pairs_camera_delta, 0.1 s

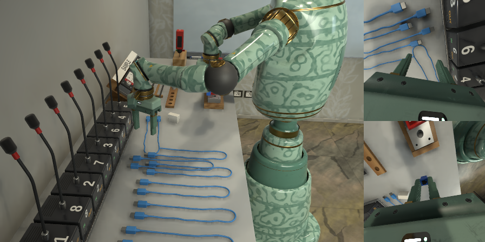R 115 -138 1446, -2 89 46, 98 12 -19, 19. L -129 25 1187, -2 89 46, -84 -26 48, 63. Base. Camera 1474, 1 -88 -47

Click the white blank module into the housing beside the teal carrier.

R: position x=+0 y=+0 z=+0 grip=-19 | L: position x=+0 y=+0 z=+0 | base forward=+0 left=-2 turn_left=+0.1
